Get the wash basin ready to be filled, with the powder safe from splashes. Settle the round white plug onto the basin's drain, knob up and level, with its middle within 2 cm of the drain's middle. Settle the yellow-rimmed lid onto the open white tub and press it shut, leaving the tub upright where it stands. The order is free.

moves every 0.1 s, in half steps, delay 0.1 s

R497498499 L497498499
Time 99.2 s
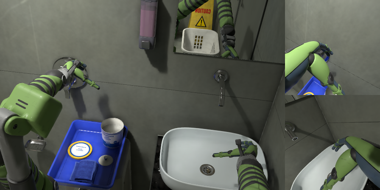C537 R593729475463561570589503545118t515472641i523610644m506610644e559661341 L454686532561563549553514416118t515527641i523390644m506390644e417642390

R497494499 L497496499
R497486499e500488500 L497486499e500486500
R500470500e501474502 L497472499e500472500
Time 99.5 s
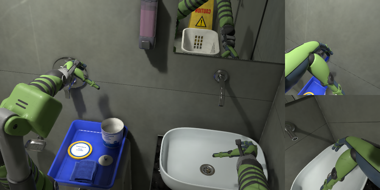C537 R593729475463561570589503545118t515472641i523610644m506610644e559661341 L454686532561563549552514416118t515527641i523390644m506390644e417642390

R500456500e501458502 L497456499e500456500
R497444499e500450500 L497444499e502450499
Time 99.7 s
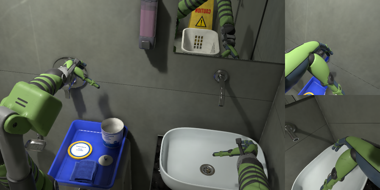C537 R594725475463561570589503545118t515472641i523610644m506610644e559657341 L454682532561563549553514416118t515527641i523390644m506390644e417638390

R497436499e497446499 L497436499e502448499
R497438499e497446499 L499438498e502448499
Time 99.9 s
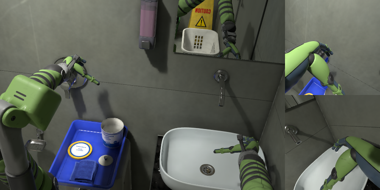C537 R593721475463561570589503545118t515472641i523610644m506610644e559653341 L454678532561563549553514416118t515527641i523390644m506390644e417634389

R499442498e500448500 L499444498e500448500
R497446499e500448500 L497448499e501448502
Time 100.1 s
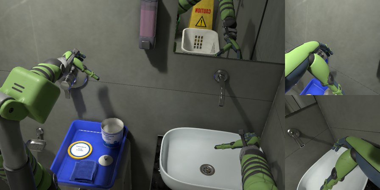C537 R593716475463561570589503545118t515472641i523610644m506610644e559648341 L454672532561563549553514416118t515527641i523390644m506390644e417629389

R497446499e500450500 L497448499e501448502
R497446499e500450500 L497448499e501448502
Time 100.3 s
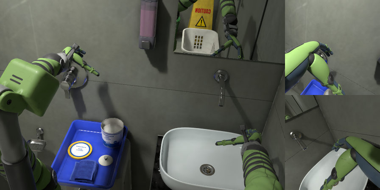C537 R593710475463561570589503545118t515472641i523610644m506610644e559643341 L454667532561563549553514416118t515527641i523390644m506390644e417625389

R497448499e500450500 L497448499e501448502
R499448498e501450502 L497448499e501448502
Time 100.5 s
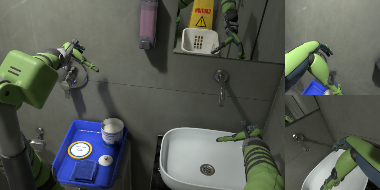C537 R593706475463561570589503545118t515472641i523610644m506610644e559639341 L454663532561563549553514416118t515527641i523390644m506390644e417620389

R500446500e501450502 L497448499e501448502
R498446501e501450502 L497448499e501448502
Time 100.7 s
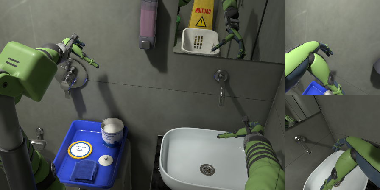C537 R593702475463561570589503545118t515472641i523610644m506610644e559634341 L454659532561563549552514416118t515527641i523390644m506390644e417616389

R497446499e500450500 L497448499e501448502
R497448499e500450500 L497448499e501448502
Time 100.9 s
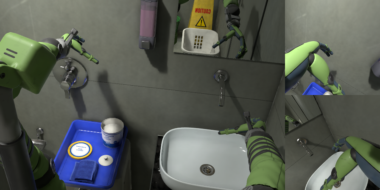C537 R593697475463561570589503545118t515472641i523610644m506610644e559630341 L454654532561563549552514416118t515527641i523390644m506390644e417611389

R497452499e503450501 L497452499e499448503
R497460499e503452503 L497460499e497446503
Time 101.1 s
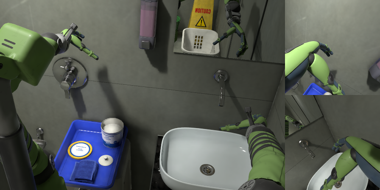C537 R593693475463561570589503545118t515472641i523610644m506610644e559625341 L454650532561563549552514416118t515527641i523390644m506390644e417607389

R497474499e503468503 L499476498e497462503
Le499480503
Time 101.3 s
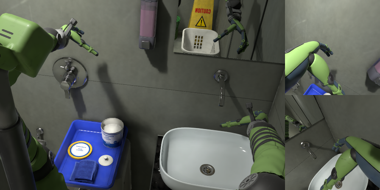C537 R593690475463561570589503545118t515472641i523610644m506610644e559622341 L454647532561563549553514416118t515527641i523390644m506390644e417602390

hold
L497496499
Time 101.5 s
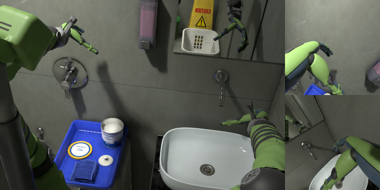C537 R593689475463561570589503545118t515472641i523610644m506610644e559621341 L454646532561563549553514416118t515527641i523390644m506390644e417602390

hold
hold
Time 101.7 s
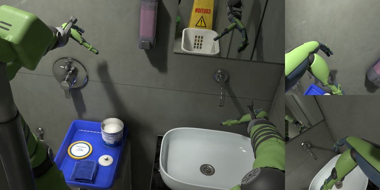C537 R593689475463561570589503545118t515472641i523610644m506610644e559621341 L454646532561563549553514416118t515527641i523390644m506390644e417602390

hold
Lt501497501i501488496m500491499
hold
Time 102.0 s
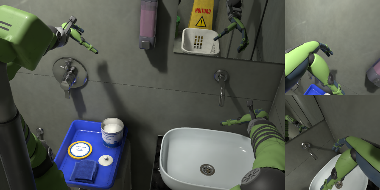C537 R593689475463561570589503545118t515472641i523610644m506610644e559621341 L454646532561563549553514416118t515527641i523389644m506389644e417602390

Lt500497501m500492500
Lt500497501m500495501
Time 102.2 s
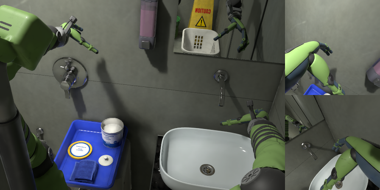C537 R593689475463561570589503545118t515472641i523610644m506610644e559621341 L454646532561563549553514416118t516525642i524379640m506382643e417602390

Lm500496500
Lt500497500m500497500
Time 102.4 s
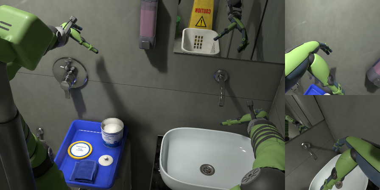C537 R593689475463561570589503545118t515472641i523610644m506610644e559621341 L454646532561563549553514416118t516523642i524378640m506378644e417602390

Lt500497500
Lt500496500
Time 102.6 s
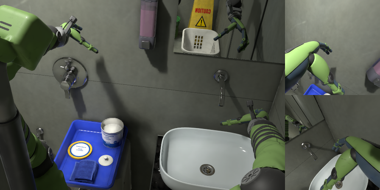C537 R593689475463561570589503545118t515472641i523610644m506610644e559621341 L454646532561563549553514416118t516520643i524378640m506376644e417602390

hold
hold
hold
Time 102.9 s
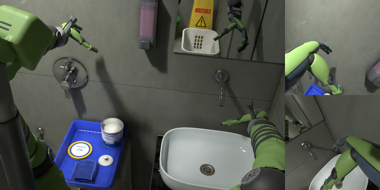C537 R593689475463561570589503545118t515472641i523610644m506610644e559621341 L454646532561563549553514416118t516518643i524378640m506376644e417602390

hold
L497498499
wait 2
L494508500499502503500
L491522503498504507500
L485550512495508517500
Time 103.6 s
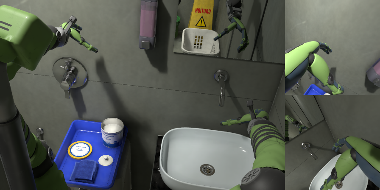C537 R593689475463561570589503545118t515472641i523610644m506610644e559621341 L453647532560564548551514415118t516518643i524378640m506376644e416601391

L483574517494510524500
L480592520492514531500
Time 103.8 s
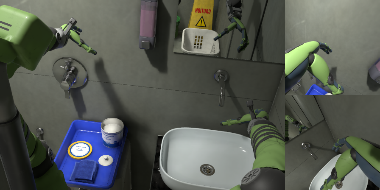C537 R593689475463561570589503545118t515472641i523610644m506610644e559621341 L452654533557569545548516414118t516518643i524378640m506376644e415600394

L480598520491516533500
L479602518491518533500
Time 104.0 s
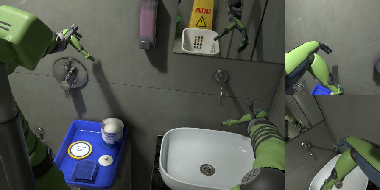C537 R593689475463561570589503545118t515472641i523610644m506610644e559621341 L450663535552575540542518411118t516518643i524378640m506376644e414598400

L478606516490520531500
L479606514492520531500
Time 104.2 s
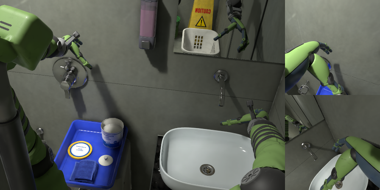C537 R593689475463561570589503545118t515472641i523610644m506610644e559621341 L448670536548580536537519409118t516518643i524378640m506376644e412597407

L480606509491522529500
L481608507491522529500
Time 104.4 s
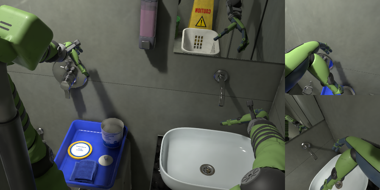C537 R593689475463561570589503545118t515472641i523610644m506610644e559621341 L446680537542585531529520406118t516518643i524378640m506376644e411596414

L482614504491524529500
L482620502492526531500
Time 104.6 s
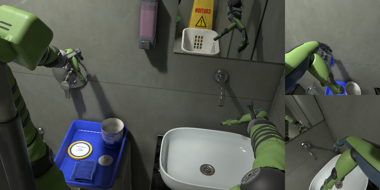C537 R593689475463561570589503545118t515472641i523610644m506610644e559621341 L444692537535590525519519404118t516518643i524378640m506376644e410595421

L483622500491528529500
L483620495490530527500
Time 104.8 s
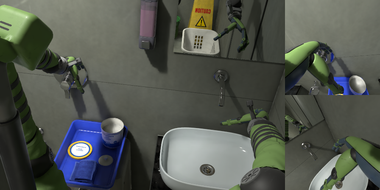C537 R593689475463561570589503545118t515472641i523610644m506610644e559621341 L442703537529594519509518402118t516518643i524378640m506376644e410595431

R499498498 L485618493492530524500
L484622491492530524500
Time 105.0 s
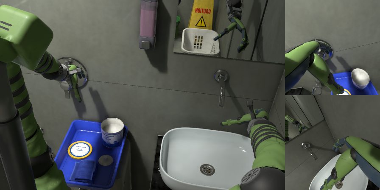C537 R593689475463561570589503545118t515472641i523610644m506610644e559621341 L441714537523596514498515401118t516518643i524378640m506376644e408596440

L487626488492532524500
L486628484493534522500
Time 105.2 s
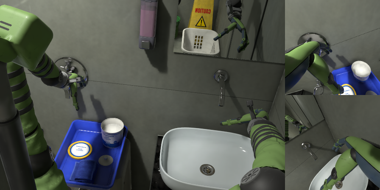C537 R593689475463561570589503545118t515472641i523610644m506610644e559621341 L440722536518598511490513401118t516518643i524378640m506376644e407599451

L487626481492534520500
L488624479493534517500
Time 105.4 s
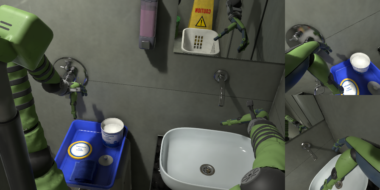C537 R593689475463561570589503545118t515472641i523610644m506610644e559621341 L438737534511599506477508403118t516518643i524378640m506376644e403603462

L491624476493534517500
L493622475495534515500e447582614
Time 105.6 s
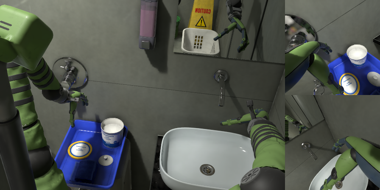C537 R593689475463561570589503545118t515472641i523610644m506610644e559621341 L437745533508600503469506405118t516518643i524378640m506376644e399609472

L494620477496530512500e452590610
L495616480498522507500
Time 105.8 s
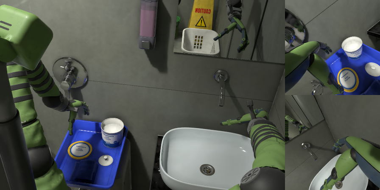C537 R593689475463561570589503545118t515472641i523610644m506610644e559621341 L436759530502600501457502410118t516518643i524378640m506376644e394616482

L497612486499514504500
L499602492499508503500
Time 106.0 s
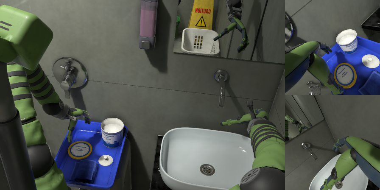C537 R593689475463561570589503545118t515472641i523610644m506610644e559621341 L436766529501600500453501412118t516518643i524378640m506376644e391625491

L498588494
L499564496
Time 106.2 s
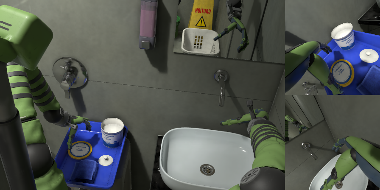C537 R593689475463561570589503545118t515472641i523610644m506610644e559621341 L436776529500600500451500413118t516518643i524378640m506376644e389633498

L499542496
L499520498
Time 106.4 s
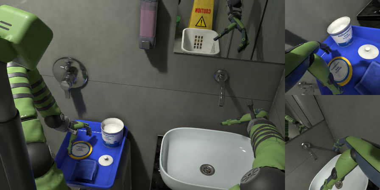C537 R593689476463561570589503545118t515472641i523610644m506610644e559621341 L436781528500600499451500413118t516518643i524378640m506376644e389637501

hold
hold
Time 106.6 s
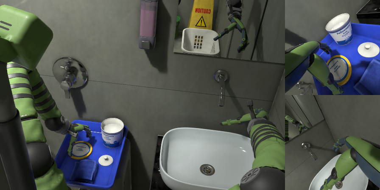C537 R593689475463561570589503545118t515472641i523610644m506610644e559621341 L436783528500600499451500413118t516518643i524378640m506376644e389638502

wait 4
L501496497
hold
hold
